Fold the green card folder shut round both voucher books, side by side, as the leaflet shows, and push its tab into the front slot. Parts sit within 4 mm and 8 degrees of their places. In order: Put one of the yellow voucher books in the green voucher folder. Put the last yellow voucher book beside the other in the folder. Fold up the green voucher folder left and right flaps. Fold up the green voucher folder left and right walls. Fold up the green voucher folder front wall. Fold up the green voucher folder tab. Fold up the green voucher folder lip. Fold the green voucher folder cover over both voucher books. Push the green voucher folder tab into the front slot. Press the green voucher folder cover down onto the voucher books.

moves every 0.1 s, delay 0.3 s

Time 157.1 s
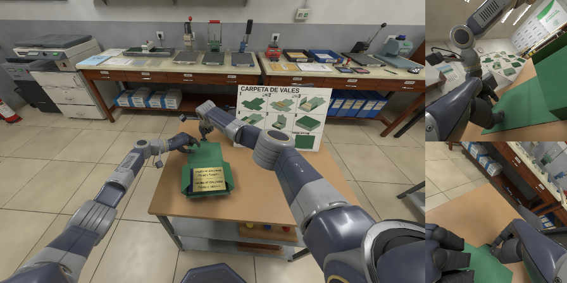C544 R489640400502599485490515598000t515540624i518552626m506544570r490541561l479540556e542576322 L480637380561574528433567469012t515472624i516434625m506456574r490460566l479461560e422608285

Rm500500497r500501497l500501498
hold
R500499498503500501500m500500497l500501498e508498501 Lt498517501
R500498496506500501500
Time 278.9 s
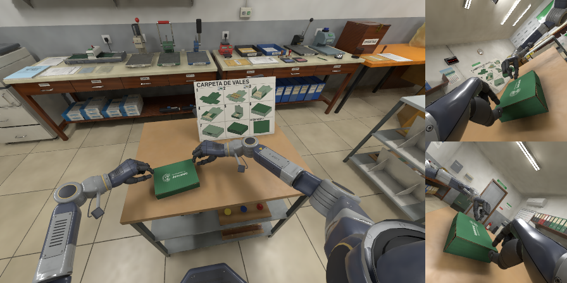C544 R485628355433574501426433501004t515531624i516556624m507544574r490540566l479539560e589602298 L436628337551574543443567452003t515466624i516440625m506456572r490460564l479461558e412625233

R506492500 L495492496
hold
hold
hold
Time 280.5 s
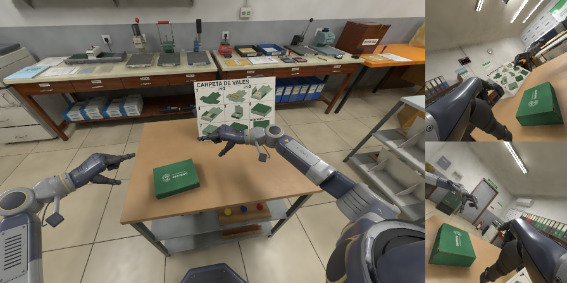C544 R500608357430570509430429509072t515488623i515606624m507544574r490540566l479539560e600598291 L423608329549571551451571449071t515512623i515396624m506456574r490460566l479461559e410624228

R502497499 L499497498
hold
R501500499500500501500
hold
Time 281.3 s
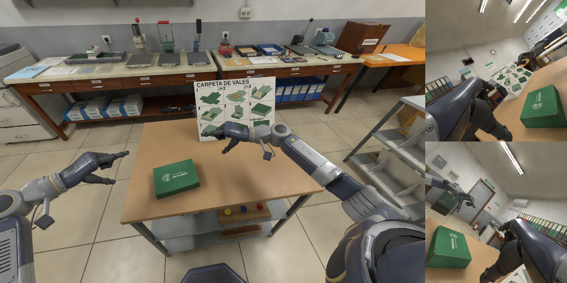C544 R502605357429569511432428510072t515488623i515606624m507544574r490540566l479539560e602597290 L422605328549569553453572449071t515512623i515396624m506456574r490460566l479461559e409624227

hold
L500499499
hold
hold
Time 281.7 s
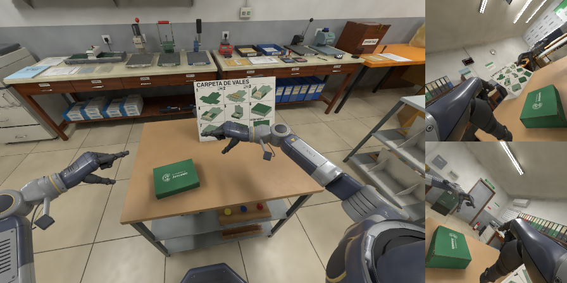C544 R502605357429569511432428510072t515488623i515606624m507544574r490540566l479539560e602597290 L422605328549569553453572449071t515512623i515396624m506456574r490460566l479461559e409624227

hold
hold
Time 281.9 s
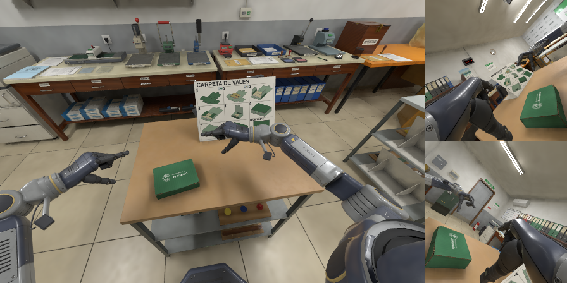C544 R502605357429569511432428510072t515488623i515606624m507544574r490540566l479539560e602597290 L422605328549569553453572449071t515512623i515396624m506456574r490460566l479461559e409624227

hold
hold
hold
hold
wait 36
done
